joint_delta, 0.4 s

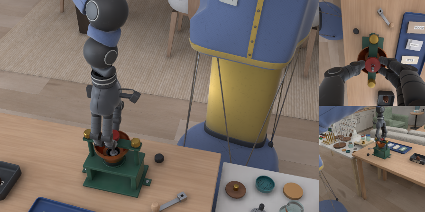R joints 119 35 -117 109 -73 19 151, 737 -189 186, 0 0 -100, 99 16 0, 33, tips 0 -28 176, 15 28 178, -15 28 178. Torso joints 580. Camera 1332 227 925, -68 -31 -67, -41 91 0

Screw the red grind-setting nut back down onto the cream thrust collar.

R500499500499500501496505t500497500i500503500m500503500
